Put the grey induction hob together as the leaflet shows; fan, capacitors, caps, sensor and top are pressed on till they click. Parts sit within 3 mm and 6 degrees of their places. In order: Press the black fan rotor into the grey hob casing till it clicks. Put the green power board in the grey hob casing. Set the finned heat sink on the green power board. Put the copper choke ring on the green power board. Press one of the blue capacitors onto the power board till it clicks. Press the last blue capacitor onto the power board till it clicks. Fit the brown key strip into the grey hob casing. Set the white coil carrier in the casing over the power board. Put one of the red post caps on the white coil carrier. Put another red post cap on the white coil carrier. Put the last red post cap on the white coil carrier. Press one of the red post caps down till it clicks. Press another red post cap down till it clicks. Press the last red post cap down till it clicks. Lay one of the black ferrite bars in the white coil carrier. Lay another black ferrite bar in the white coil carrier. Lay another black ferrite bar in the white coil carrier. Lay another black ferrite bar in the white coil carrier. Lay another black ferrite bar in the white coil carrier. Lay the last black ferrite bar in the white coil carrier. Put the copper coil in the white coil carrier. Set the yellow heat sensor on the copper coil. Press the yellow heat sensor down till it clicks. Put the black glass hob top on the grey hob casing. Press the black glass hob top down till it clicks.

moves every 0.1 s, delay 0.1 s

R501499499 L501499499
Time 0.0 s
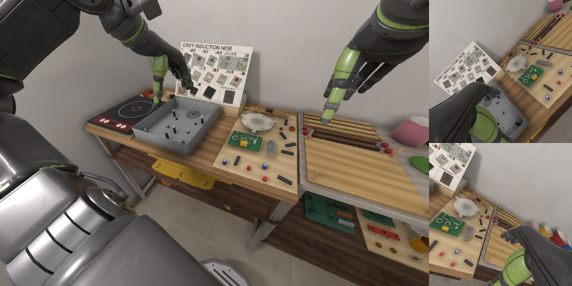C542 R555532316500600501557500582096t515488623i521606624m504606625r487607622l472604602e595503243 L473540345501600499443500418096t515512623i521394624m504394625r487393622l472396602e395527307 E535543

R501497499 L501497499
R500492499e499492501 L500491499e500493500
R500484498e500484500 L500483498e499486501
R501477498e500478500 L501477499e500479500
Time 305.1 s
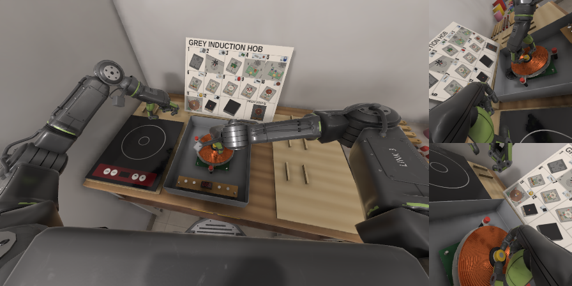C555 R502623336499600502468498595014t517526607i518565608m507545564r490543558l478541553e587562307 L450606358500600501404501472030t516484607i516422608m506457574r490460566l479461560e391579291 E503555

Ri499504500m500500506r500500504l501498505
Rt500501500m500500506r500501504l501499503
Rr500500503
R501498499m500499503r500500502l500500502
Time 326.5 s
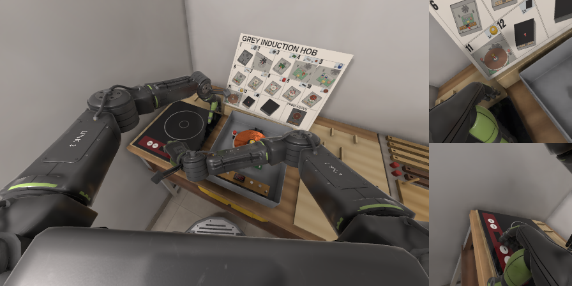C555 R456628322466593511456474586073t513503624i521592625m504592625r488592622l472593608e560585306 L500630385497598481457482411096t515512623i521396625m504394626r488394622l472396602e438561319 E503555

R500493499t501499500 L500493498
R500487499e499491504 L500487499
R501483499e500488505 L500483499
R502483500e501489505 L498482499500499500500
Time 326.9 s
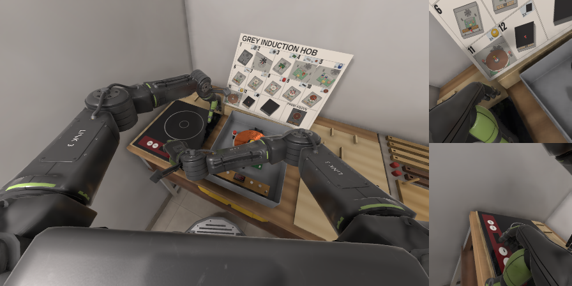C555 R456626322466593511456474586075t515502624i521592625m504592625r488592622l472593608e559583307 L500627385497598481457482411096t515512623i521396625m504394626r488393622l472396602e438560319 E503555

R507487506500499500500 L486485498500492500500
R513493513500498500500 L473490497499484500500
R516496518500498500500 L464495497499478500500
R518498520500497500500 L462497496499475500500e476491496
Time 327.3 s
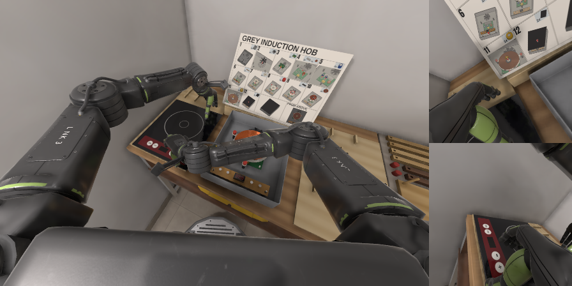C555 R460620326466593510454474585075t515502624i521592625m504592625r488592622l472593608e565578309 L492621385500598481472482406096t515512623i521396625m504394626r488393622l472396602e428556318 E503555

R520498522500497500500 L464498496499474500500e479491495
R521499523501497500500 L466498496499474499500e481494495
R522500523500496500500 L468500496499473499500
R522499524500496500500 L469499496499473500500
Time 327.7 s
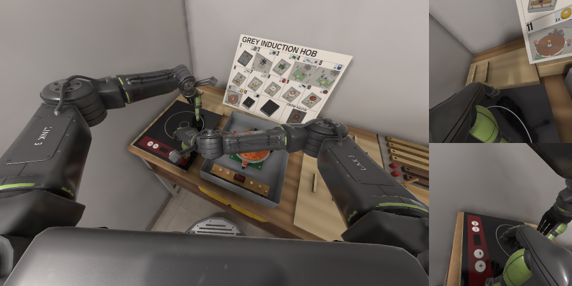C555 R467621334466594509451474583075t515502624i521592625m504592625r488592622l472593608e572575308 L479621384508598481505481402096t515512623i521396625m504394626r488393622l472396602e421553316 E503555

R522498524500496500500 L470498496499474500500
R522500524500496500500e517483499 L469499496499474500500
R522499523500496500500e514481500 L469499496499474499500
R522499524500496500500e512481500 L468499496499473499500
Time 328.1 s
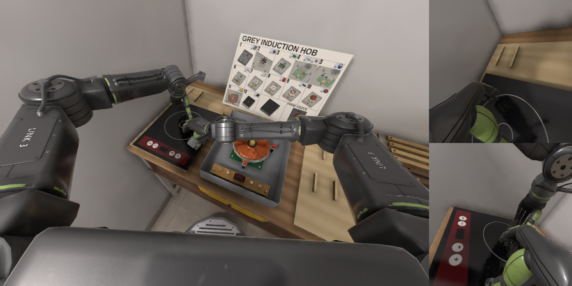C555 R477620346465594506445474580075t515502624i521592625m504592625r488592622l472593608e582567308 L464621383516598486547480414096t515512623i521396625m504394626r488393622l472396602e413552313 E503555

R521500523500496500500e509482500 L467499496499473500500
R520500521500497500500e505482501 L467499495500474500500
R517501518500498500500 L464499495500474499500
R514503514501498500500 L463500495499476499500
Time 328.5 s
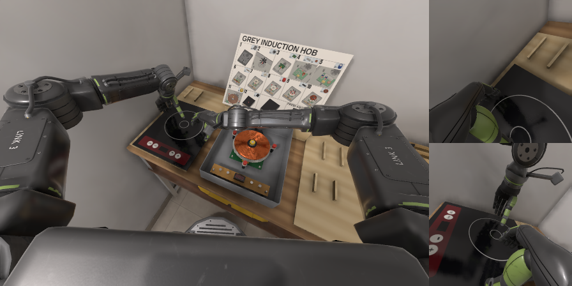C555 R486621356465594504441474577075t515502624i521592625m504592625r488592622l472593608e585560308 L449621382522597493577479439096t515512623i521396625m504394626r488393622l472396602e408552311 E503555

R509506509 L472504496499483500500
R506507505500499500500 L484509497500490500500e499503500
R503505501 L494507498
R502500500
